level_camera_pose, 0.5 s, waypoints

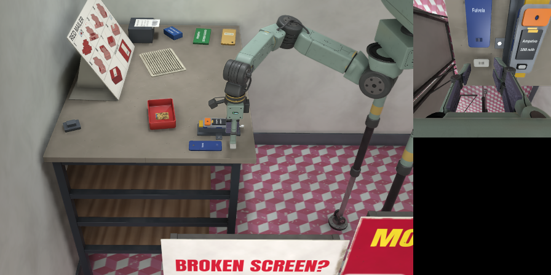R 103 981 1187, 0 100 0, 0 0 100, 47. Base. Camera 1034, 1 64 76, 100 -1 0
R526745547500600500500500600047 B500500500

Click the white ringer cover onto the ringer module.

R526754546500600500500500600047
